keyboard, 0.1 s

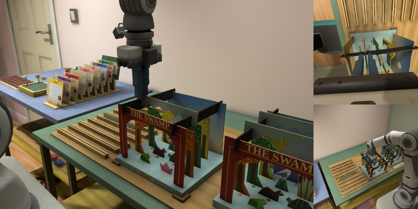R -42 206 668, 0 100 1, 68 -1 73, 10. Base. Camera 411, 0 34 94, 100 1 0

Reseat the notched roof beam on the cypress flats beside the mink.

> f1
